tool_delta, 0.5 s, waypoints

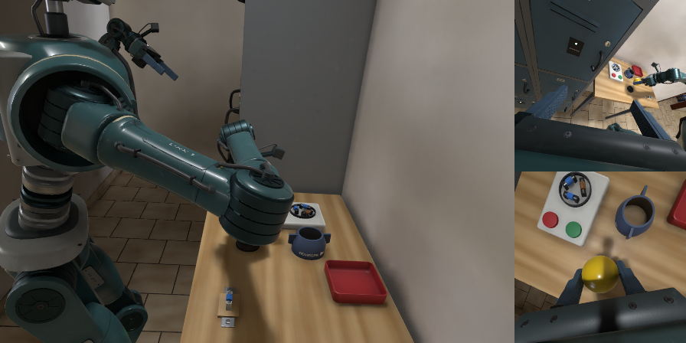R 30 435 768, 27 95 19, 60 -1 -80, 56. L -274 196 1193, 78 55 -28, -14 -29 -95, 110. Base. Camera 1386, 3 40 92, 100 -7 0

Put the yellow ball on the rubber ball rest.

R458505496499498501490 L500500500500500500500 B500500500
